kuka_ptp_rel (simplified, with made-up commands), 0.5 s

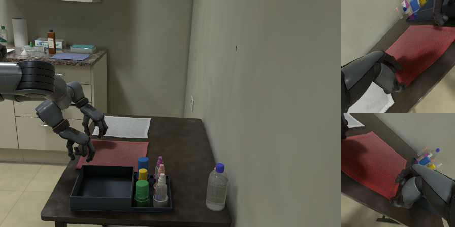R joints 93 16 -101 99 -130 75 -63, 417 108 797, 2 0 -100, 100 -3 2, 45, tips 17 16 123, 26 78 125, 6 78 124, -13 40 66. L joints -25 41 1 130 38 -59 4, 428 335 796, 3 -2 -100, -97 26 -3, 40, tips 16 -18 124, 26 -75 125, 6 -76 124, -13 -40 66. Torso joints 621. Base. Camera 695 -1025 1420, 5 94 -35, 100 -3 6

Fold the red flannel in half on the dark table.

R: PTP_REL {A1 -2.78, A2 -2.88, A3 -2.34, A4 -3.70, A5 -2.56, A6 -1.63, A7 1.07}
R: GRIP(36.7)
R: SET_thumb({thumb_x 0.1, thumb_y 2.2, thumb_z 0.2})
R: SET_index({index_x -0.1, index_y -1.8, index_z 0.1})
R: SET_middle({middle_x 0.0, middle_y -3.3, middle_z -0.3})
R: SET_ring({ring_x 0.1, ring_y -0.2, ring_z -0.8})
L: PTP_REL {A1 0.06, A2 -1.17, A3 -2.44, A4 -3.95, A5 -1.20, A6 3.72, A7 -2.06}
